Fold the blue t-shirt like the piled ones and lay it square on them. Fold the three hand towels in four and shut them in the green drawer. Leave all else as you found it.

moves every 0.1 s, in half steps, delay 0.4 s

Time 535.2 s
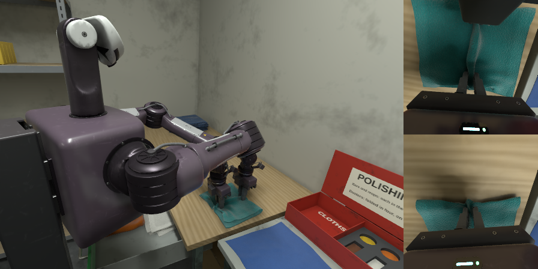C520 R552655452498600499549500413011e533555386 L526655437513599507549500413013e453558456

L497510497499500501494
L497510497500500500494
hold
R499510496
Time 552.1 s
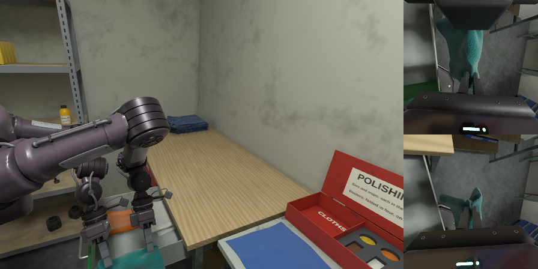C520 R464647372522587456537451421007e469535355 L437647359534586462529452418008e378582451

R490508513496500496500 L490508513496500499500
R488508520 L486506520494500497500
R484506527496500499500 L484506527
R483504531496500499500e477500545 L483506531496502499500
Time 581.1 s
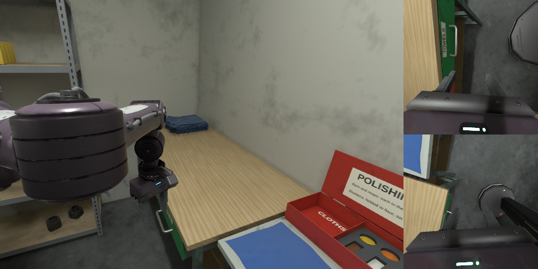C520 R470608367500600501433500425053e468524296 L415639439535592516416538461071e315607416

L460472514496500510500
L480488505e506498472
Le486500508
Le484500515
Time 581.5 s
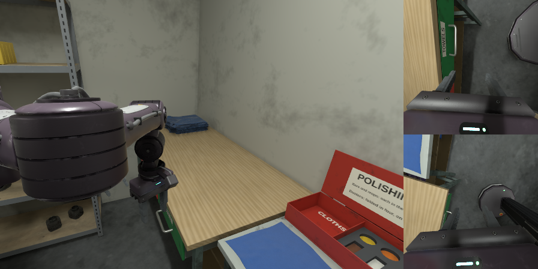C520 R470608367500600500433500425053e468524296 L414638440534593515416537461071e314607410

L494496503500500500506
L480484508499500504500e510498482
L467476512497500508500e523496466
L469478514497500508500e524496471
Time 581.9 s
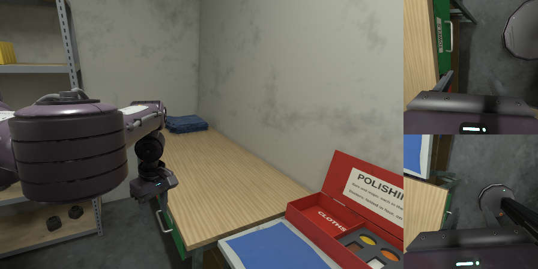C520 R470609367500600501433500425053e468524296 L409634442529595513414532460080e316607400

L479486510497500506500e520498483
hold
L494498503500500500503
L497500500500500500500
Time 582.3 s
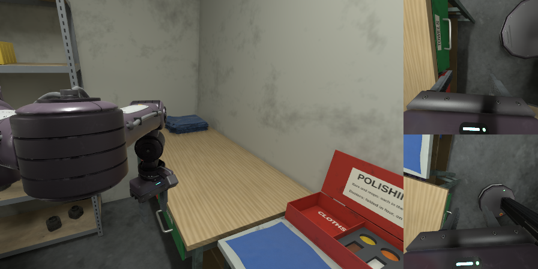C520 R470608367500600500433500425053e468524296 L405632443526596512413529460086e317607396

hold
hold
L497498500
hold
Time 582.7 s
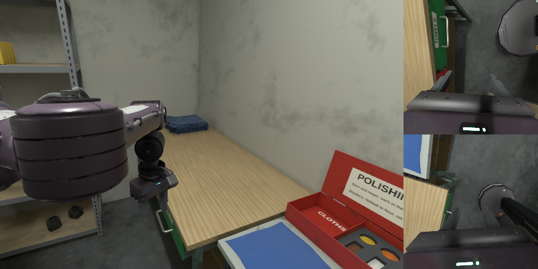C520 R470609367500600500433500425053e468524296 L403630445524597511412526460086e320606394

hold
hold
hold
hold
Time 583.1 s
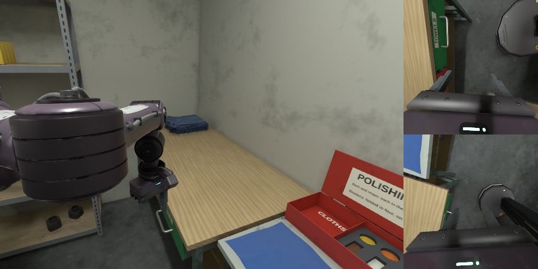C520 R470609367500600500433500425053e468524296 L403630445524597510412526460089e320606394

hold
hold
hold
hold
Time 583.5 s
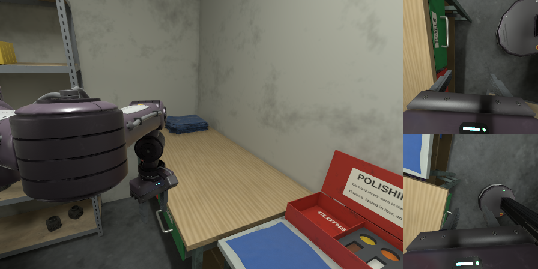C520 R470608367500600500433500425053e468524296 L403630445524597510412526460089e320606394

hold
hold
hold
hold
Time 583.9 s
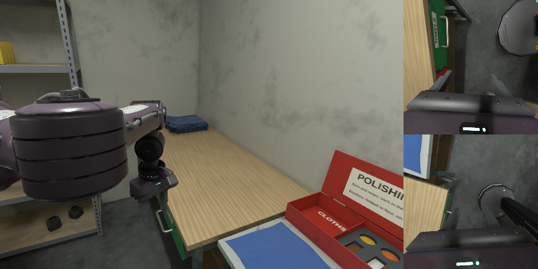C520 R470608367500600500433500425053e468524296 L403630445524597510412526460089e320606394

done
